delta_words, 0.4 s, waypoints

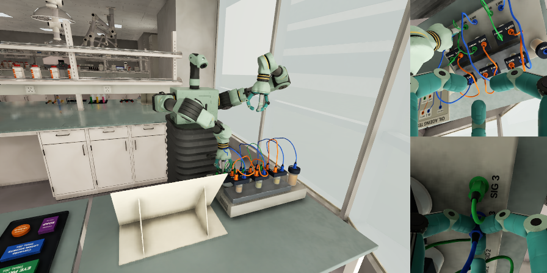R 128 575 1022, 7 99 -8, 12 7 99, 8, tips 0 -13 131, 9 5 132, -11 6 132. L 276 207 1021, -8 100 -3, 90 9 42, 30, tips 0 23 133, 20 -12 132, -20 -11 132. Base. Camera 658, 1 33 94, 100 -4 0

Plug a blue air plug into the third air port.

R down 9 tipaway 0 close 8t500514491i479488480m522488480 L right 0 open 1t500500499i499500500m500500500 B500500500
